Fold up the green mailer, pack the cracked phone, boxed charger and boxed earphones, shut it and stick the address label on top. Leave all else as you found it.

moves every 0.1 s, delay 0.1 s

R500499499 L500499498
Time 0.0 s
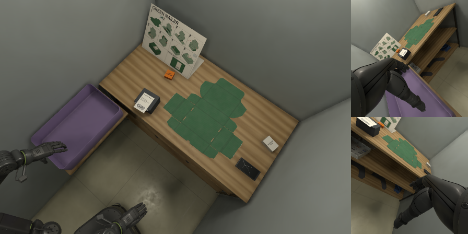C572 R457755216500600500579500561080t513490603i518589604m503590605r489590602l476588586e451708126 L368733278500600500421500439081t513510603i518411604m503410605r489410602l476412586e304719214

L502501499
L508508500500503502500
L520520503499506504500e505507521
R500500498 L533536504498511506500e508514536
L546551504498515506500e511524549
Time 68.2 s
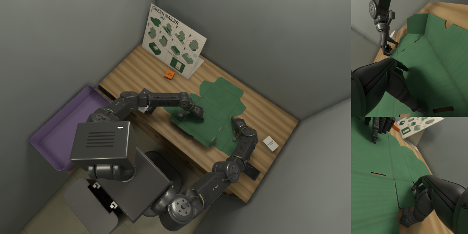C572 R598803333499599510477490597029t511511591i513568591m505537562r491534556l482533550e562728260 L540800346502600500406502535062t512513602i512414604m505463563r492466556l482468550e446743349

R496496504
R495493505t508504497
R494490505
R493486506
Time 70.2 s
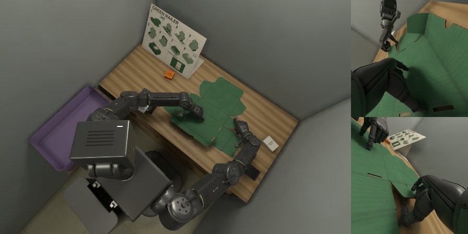C572 R598801333492593535480464591030t513510591i513568591m505537562r491534556l482533550e561731257 L539800346501600500406501535061t513512602i513413604m505463563r492466556l482468550e446743349

R482482515497500499500
R477476517
R474475519500500500500
R470479522502500501500e509494489
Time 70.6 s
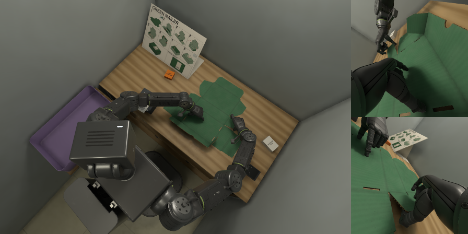C572 R592795338494594532479467592030t513510591i513568591m505537562r491534556l482533550e565731247 L539800346501600500406501535061t513512602i513413604m505463563r492466556l482468550e446743349

R468486524505500502500t500501500e502499497
R467496524507500502500 Lt497492502
R468505523509500503500
R473513520509500503500
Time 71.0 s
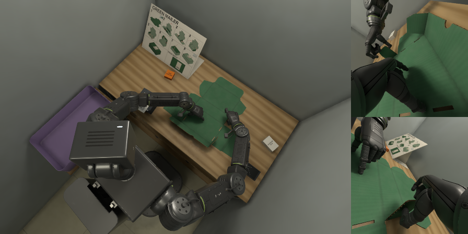C572 R581790346492592537480462590030t511510591i513568591m505537563r491534556l482533550e564732247 L540800346502600500406501535062t512512602i513413604m505463563r492466556l482468550e446743349

R479517516507500502500
R485520512506500501500t501501499
R491513507502500500500
R499498502497500499500t501500499 Lt498493501
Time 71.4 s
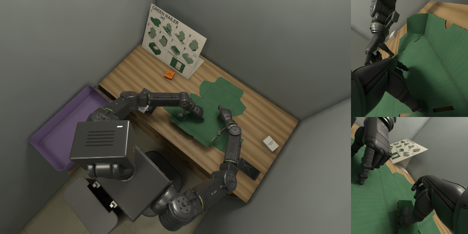C572 R574796351490589545480454587028t513511590i513568591m505537562r491534556l482533550e557738251 L540800346502600500406502535061t512512602i513413604m505463563r492466556l482468550e446743349

R510479495492500498500
R521464487487500497500t501499500 Lt497493501
R526460482484500497500e541451486
R526466481485500497500t500499500e533453489
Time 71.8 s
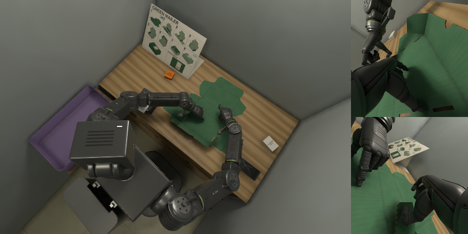C572 R577788349493593536479463591028t514511590i513568591m505537562r491534556l482533550e567728247 L540800346502600500406501535061t513512602i513413604m505463563r492466556l482468550e446743349

R521476484488500498500t499499500
R513487491
hold
hold
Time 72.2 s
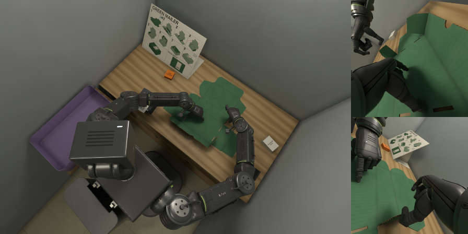C572 R584781344495597524479475595029t513511591i513568591m505537562r491534556l482533550e573719246 L540800346502600500406501535061t513512602i513413604m505463563r492466556l482468550e446743349

hold
R500500500
hold
hold
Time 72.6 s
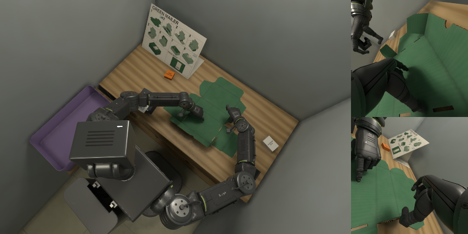C572 R584780344495597524479476595029t513511591i513568591m505537562r491534556l482533550e573719246 L540800346502600500406501535061t513512602i513413604m505463563r492466556l482468550e446743349

hold
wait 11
R500501501e495511498
Re491520497
Re487525497
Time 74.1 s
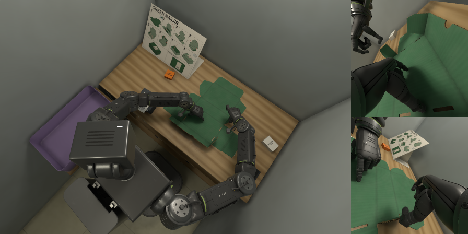C572 R584780344495597524478476595029t513511591i513568591m505537562r491534556l482533550e572722245 L540800346502600500406501535061t513512602i513413604m505463563r492466556l482468550e446743349

Re485526498 Lt496493501
Re484526500
Re482526502
Re481524503
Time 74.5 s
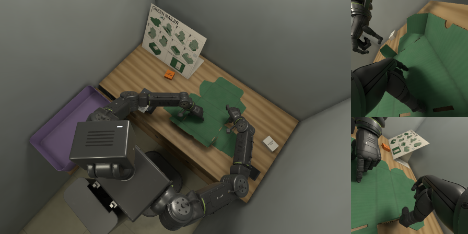C572 R583780344495597524478476595029t513511591i513568591m505537562r491534556l482533550e566731245 L540800346502600500406501535061t512512602i513413604m505463563r492466556l482468550e446743349

hold
hold
hold
hold
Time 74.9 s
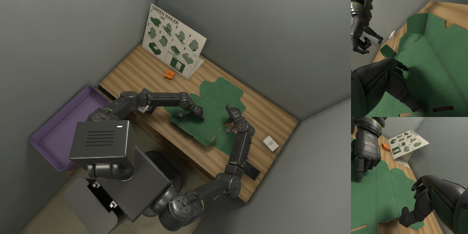C572 R584780344495597524479476595029t513511591i513568591m505537562r491534556l482533550e563735246 L540800346502600500406501535061t512512602i513413604m505463563r492466556l482468550e446743349

hold
hold
R503501493
R506502484499499499500
R511504469498499497500
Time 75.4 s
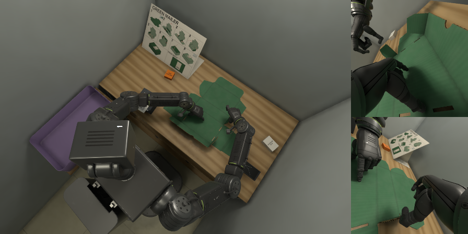C572 R584780342495597523478476595029t513511591i513568591m505537562r491534556l482533550e564735244 L540800346502600500406501535061t512512602i513413604m505463563r492466556l482468550e446743349

R515506456497498495500
R518508447496498495500
R519510444496497496500
R519517445495495498500
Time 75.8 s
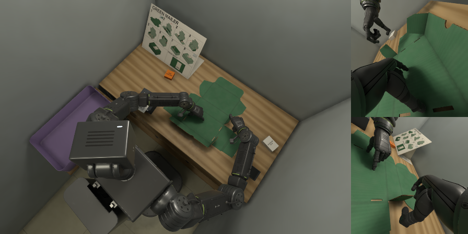C572 R590783325501598520475481595029t513511591i513568591m505537562r491534556l482533550e566735230 L540800346502600500406501535061t512512602i513413604m505463563r492466556l482468550e446743349

R520524447495494500500
R520530450494493502500
R520532453494493503500
R516532463494494502500
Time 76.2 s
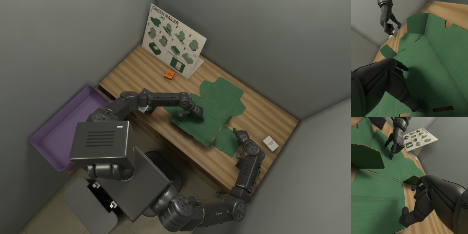C572 R596792307498599514468486594029t513511591i513568591m505537562r491534556l482533550e566735222 L540800346502600500406501535061t512512602i513413604m505463563r492466556l482468550e446743349

R510530473496496502500
R504527487497498501500
R500523496
R497516502 Lt497493501
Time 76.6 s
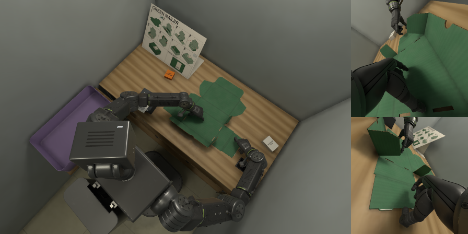C572 R599801300496599510465489593029t513511591i513568591m505537562r491534556l482533550e565737223 L540800346502600500406501535061t512512602i513413604m505463563r492466556l482468550e446743349

R495510505
R494505505
R493502506
hold
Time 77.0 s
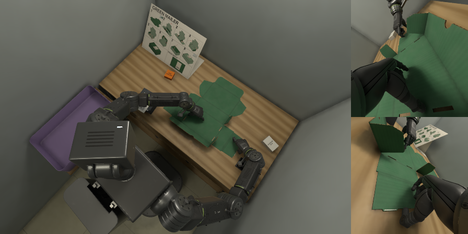C572 R597803301497599510465490593031t511509591i513568591m505537562r491534556l482533550e564738224 L540800346502600500406501535061t512512602i512413604m505463563r492466556l482468550e446743349

Li505512503
Rt504503500
hold
Rt505504499
Rt506504499
Rt506505499
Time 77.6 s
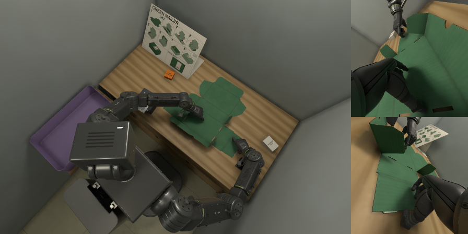C572 R597803301497600509465490593031t510508591i513568591m505537562r491534556l482533550e564738224 L540800346502600500406502535061t512512602i512413604m505463563r492466556l482468550e446743349

Rt506505499
R496501505 Lt498493501
R496498505t507505498
R496495505
R496491505t508506497
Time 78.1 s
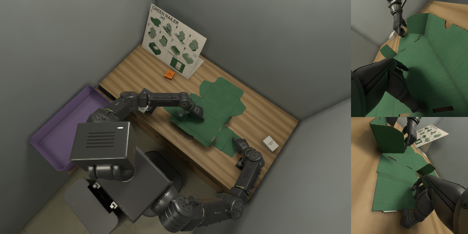C572 R597802301497600509464490593031t511509592i513568591m505537562r491534556l482533550e564738224 L540800346502600500406502535062t512513602i513413604m505463563r492466556l482468550e446743349

R494487506 Lt498492502i505512503
R492483507
R489481509t507506496
R487480511
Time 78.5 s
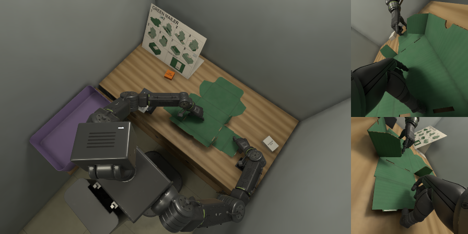C572 R597797301497600509464490593030t512510592i513568591m505537562r491534556l482533550e566736221 L540800346502600500406502535062t512513602i513414605m505463563r492466556l482468550e445743349

R486482512
R487484512t508506496
R494490507502500501500 Li506511503
R504497498503500502500
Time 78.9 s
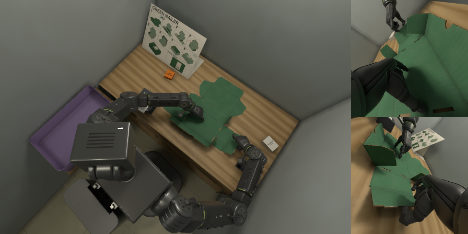C572 R594790304497599510464490593025t516515589i513568591m505537562r491534556l482533550e567734219 L540800346502600500406502534061t512513602i513414605m505463563r492466556l482468550e446743349

R513510491507500503500t504500498 Li506512503
R518522487513501506500t502498499 Lt498493501
R516529489516501506500t495494502
R510531492515501506500t494494502 Li504513503
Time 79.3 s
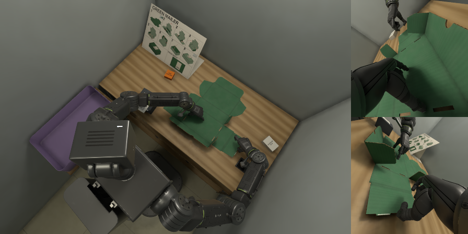C572 R598796301491597522465477591024t519515589i513568591m505537562r491534556l482533550e564737221 L539800346501600500406501534061t513512602i514413604m505463563r492466556l482468550e446743349

R500524500510500503500t494495502
R490514507
R485501511500499499500
R484489511495497498500 Lt497493501
